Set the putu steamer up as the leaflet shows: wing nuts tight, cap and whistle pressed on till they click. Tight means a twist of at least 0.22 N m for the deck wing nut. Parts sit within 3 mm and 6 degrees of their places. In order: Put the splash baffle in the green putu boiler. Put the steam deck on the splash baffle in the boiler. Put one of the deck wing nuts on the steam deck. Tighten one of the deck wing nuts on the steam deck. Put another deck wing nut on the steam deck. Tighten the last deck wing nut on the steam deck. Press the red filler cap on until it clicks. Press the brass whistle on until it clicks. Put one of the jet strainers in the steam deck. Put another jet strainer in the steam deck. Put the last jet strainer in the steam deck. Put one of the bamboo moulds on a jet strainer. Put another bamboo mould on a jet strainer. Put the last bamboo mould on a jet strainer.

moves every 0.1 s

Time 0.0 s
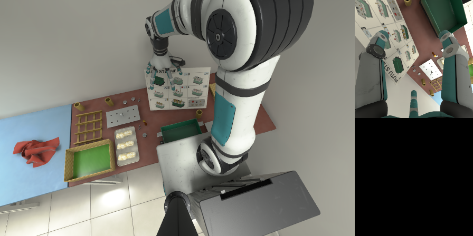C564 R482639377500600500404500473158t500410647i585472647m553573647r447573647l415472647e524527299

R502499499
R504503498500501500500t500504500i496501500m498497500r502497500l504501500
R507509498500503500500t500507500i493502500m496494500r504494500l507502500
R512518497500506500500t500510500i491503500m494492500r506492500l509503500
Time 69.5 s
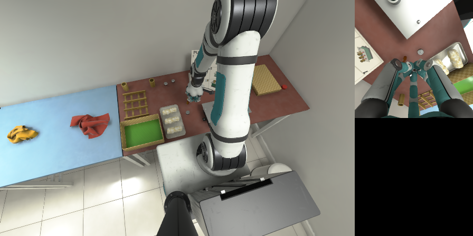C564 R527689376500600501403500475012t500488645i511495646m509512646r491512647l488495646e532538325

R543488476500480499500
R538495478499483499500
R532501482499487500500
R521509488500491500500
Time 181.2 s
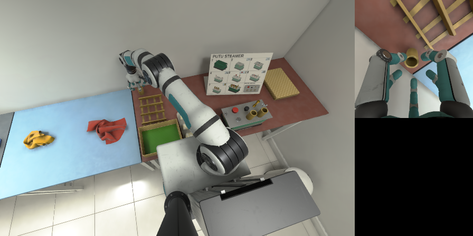C564 R427708415500600500401500483061t500462646i537488646m523531647r477531647l464488647e483596344

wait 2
R502499499
Rt500501500i499500500m499499500r501499500l502500500
R504504501t500504500i496501500m497496500r503497500l505502500
R506511503t500505500r503496500l505502500
R505517503t500505500i496502500m497496500r503496500l505502500
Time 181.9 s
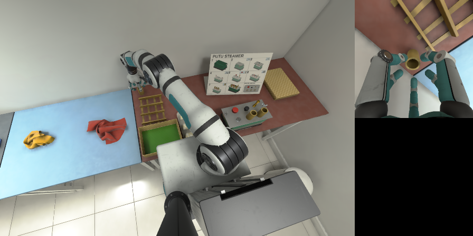C564 R428710416500600500401500483055t500465646i534489647m521529647r479529647l467489647e483598345

R503518501t500505500i496502500m497496500r503496500l506502500
R502515499t500505500i496502500m497496500r503496500l505502500
R501509499t500505500i495501500m497496500r503496500l506502500
R501503499t500505500i495501500m497496500r503496500l506502500
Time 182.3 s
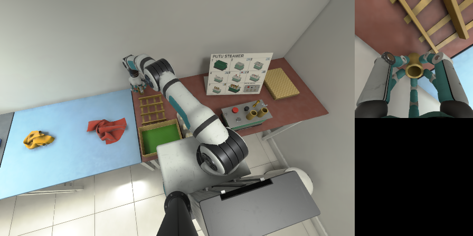C564 R428717416500600500401500483043t500471646i530491647m518524647r482525647l473492647e483604345

R501501499t500505500i495501500m497496500r503496500l506502500
Rt500505500i495502500m497496500r503496500l506502499
Rt500499500i500501500m500499500r503496500l501500499
Rt500504498i494502497m496494497r503495497l508502496
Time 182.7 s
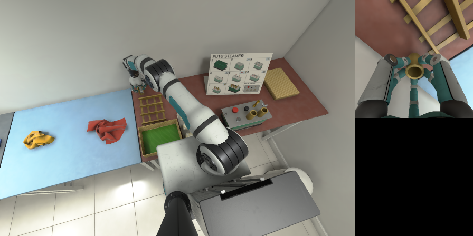C564 R428717416500600500401500483037t500474647i527491647m516522648r485521647l476492647e483604346

Rt500509496i487504494m492488494r507490494l514504493
Rt500514493i481506490m488484490r510485490l520507489
Rr510486491
R502499499l519507490
R503498499t500512494
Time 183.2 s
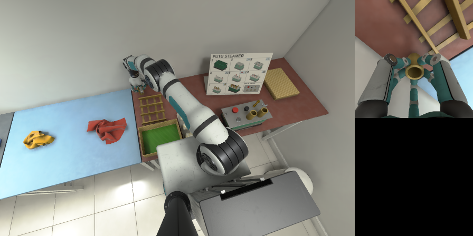C564 R429717416500600500401500483034t500476646i525491646m515521647r485520646l477492647e483604345

R503498499i483506492m489484491
hold
hold
R502490499
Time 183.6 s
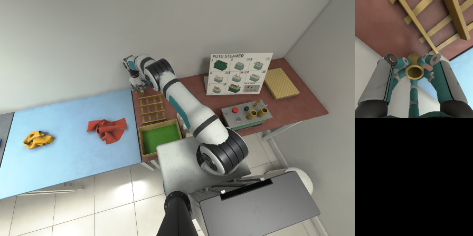C564 R429717416500600500401500483034t500476646i525491646m515521647r485520646l478492647e483604346

R502481498
R504473498500501500500
R510471495
R522472491500502500500
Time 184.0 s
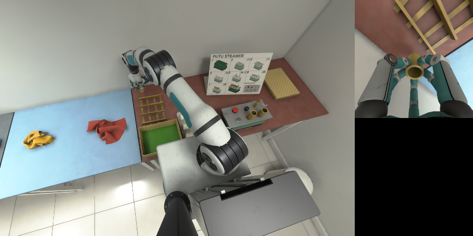C564 R432706415500600500401500484034t500476646i525491646m515521647r485520646l478492647e485593345

R535476485500503500500
R547479480500504500500
R555482477499504500500
R558484475499505499500
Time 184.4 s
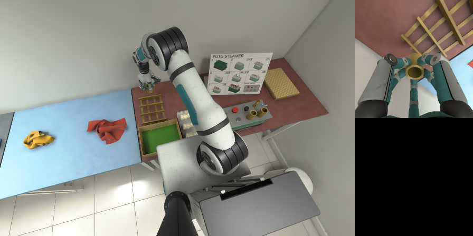C564 R452698406499600500400499490034t500476646i525491646m515521647r485520646l478492647e493571341

R558487475499505499500
R558488475500506499500
R558489475500506500500m490483490l518508490
R558489475499506500500
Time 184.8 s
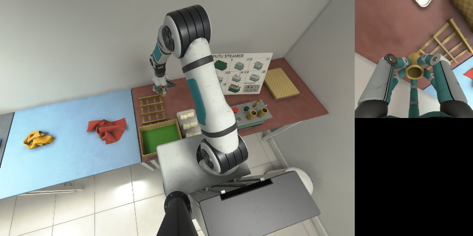C564 R477693396499600501400499499034t500476646i525491646m516521647r486520646l477493646e506555336

R558489476499506499500
R558489476500507499500
R558489476500507499500
R558489475499507500500
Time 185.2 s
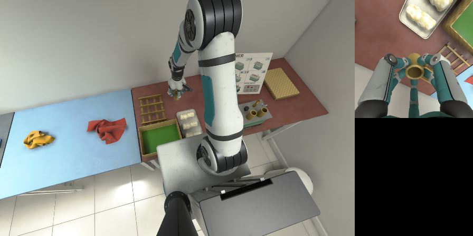C564 R501689386500600500400500509034t500476646i525491646m516521647r486521646l477493646e518544330

R558489475499507500500
R558489476500506499500
R558489476500506499500
R558489476500507499500
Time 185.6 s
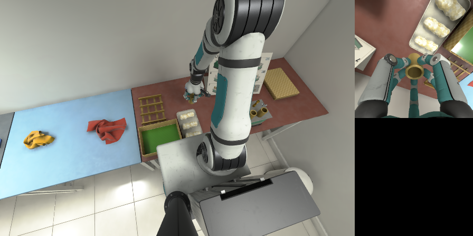C564 R526685375499600501402499519034t500476646i525491646m516521647r486521646l477493646e531537322

R558489475499507499500
R557489475499506499500r509485492l518507491
R558489476500506499500
R558489476500506499500
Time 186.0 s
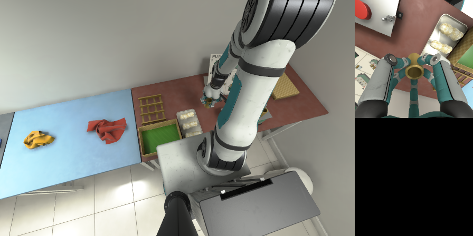C564 R551680365499600501404499529034t500476646i525491646m516521647r486520646l477493647e541532313

R558489476499506499500
R558490476499506499500
R558491476500505499500
R557493476500505499500
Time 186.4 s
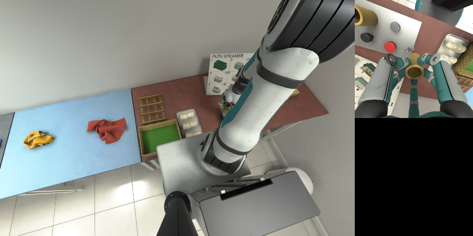C564 R575676355499600501407499537034t500476646i525491646m516521647r486520646l477493647e549529304

R555495477499505499500
R548498480499504499500
R540503484
R528510490500502499500
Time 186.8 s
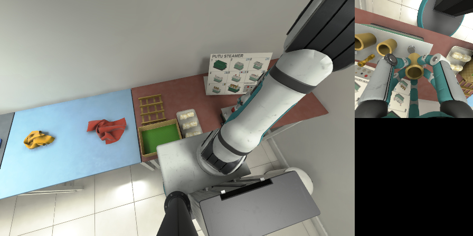C564 R594677347499600500409499541034t500476646i525491646m516521647r486520646l477493647e557530302

R517515494i483507491m489484490r508485491
R508514497
R503510499
hold
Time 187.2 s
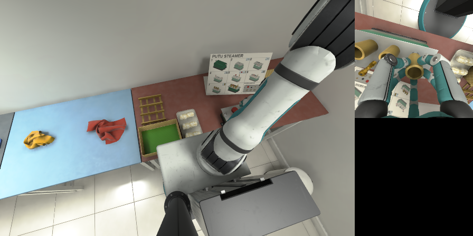C564 R597682346499600500409499542034t500476646i525491646m515521646r485520646l477493647e562533305

hold
hold
hold
R500500500
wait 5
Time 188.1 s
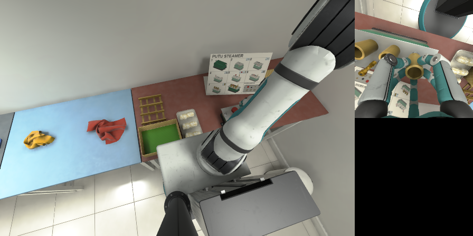C564 R597682346500600500409500542034t500476646i525492646m515521646r485520646l477493647e562533306

R498500500
hold
hold
hold
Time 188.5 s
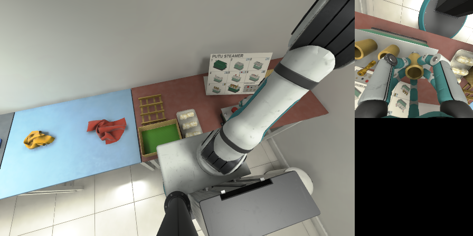C564 R597683346500600500409500542034t500476646i525492646m515521646r485520646l477493647e562533306

R498505499
R497510499499500500500
R498510499
R499507500
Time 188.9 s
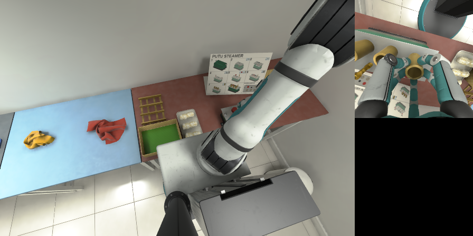C564 R596686346500600499409500542034t500476646i525492646m515521646r485520646l477493647e564534308

R499506499
R500505499
R500503500
hold
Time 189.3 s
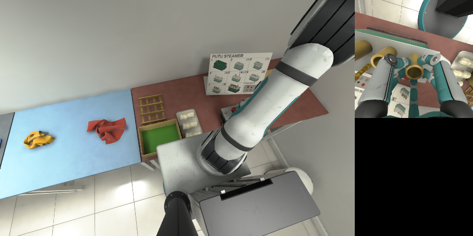C564 R596688346500600499409500542034t500476646i525492646m515521646r485520646l477492647e565536310

Ri483506492m490483490r509486492l518508490
hold
R500500499t500509496i487505494m493487493r507489494l514506493
R500502499t500503499i496502498m497495498r502496498l505502498
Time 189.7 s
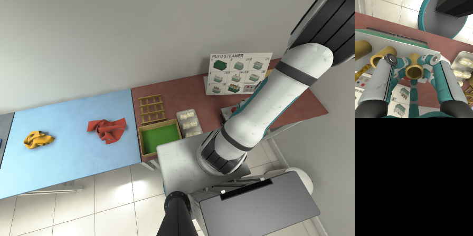C564 R596688346500600499409500542035t500475646i525491646m516521646r485521646l477493647e565536310

R500504499t500499500i500501500m499500500r499500500l500499500
R500504499i501500500m500501500l499500500
R500504500t500499500r499500500
Ri501500500m501500500r500501500l499500500
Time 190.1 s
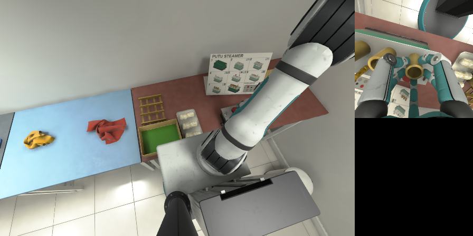C564 R596691346500600499409500542038t500473646i527491646m516523647r484522646l475492647e566537311

R499500499t500497499i502499499m502502499r499502499l498499499
Rt500493499i507498499m504505499r496506499l492498499
Rt500492500i508497500m505506499r495507500l490497499
Rt500494501i506498501m504505500r496505501l492498500
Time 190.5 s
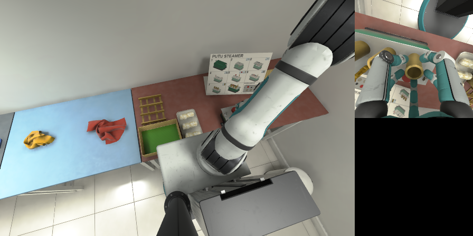C564 R596691346500600499409500542052t500466646i534489646m520528646r480527646l468490646e566537311

R500494500i502500501m502502501r498503501
R500486500
R500476499t500499500
R499466499
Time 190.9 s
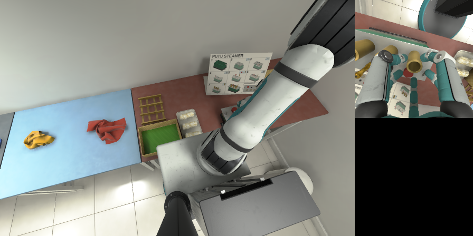C564 R596683346500600500409500542055t500464647i535489647m521529647r479529646l466489646e563534307

R499461499
R500460500
R500465500500500500500
R500472500
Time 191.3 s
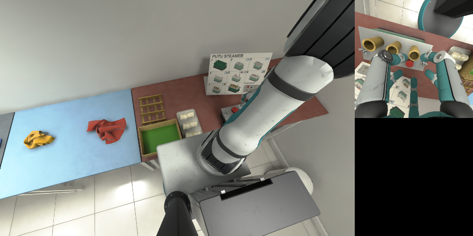C564 R596667346500600500409500542056t500464647i534489647m521529647r479529646l466489646e554528297

R500481500
R500488500
R500494500
hold
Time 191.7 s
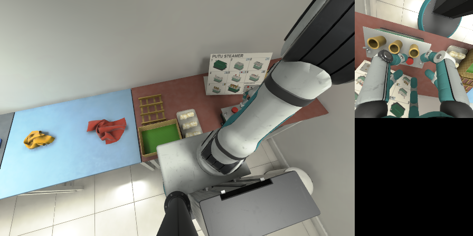C564 R596663346500600500409500542056t500464647i534489647m521529647r479529646l466489646e550526293

hold
hold
hold
hold
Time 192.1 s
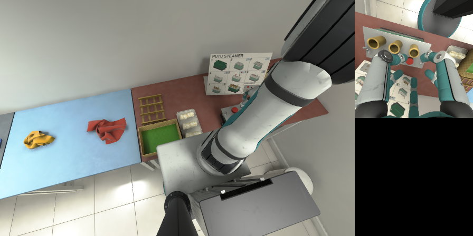C564 R596663346500600500409500542056t500464647i534489647m521529647r479529646l466489646e550526293

hold
hold
hold
hold
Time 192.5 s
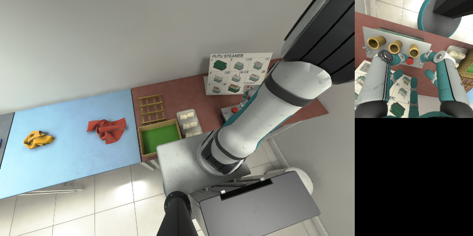C564 R596663346500600500409500542056t500464647i534489647m521529647r479529646l466489646e550526293

done
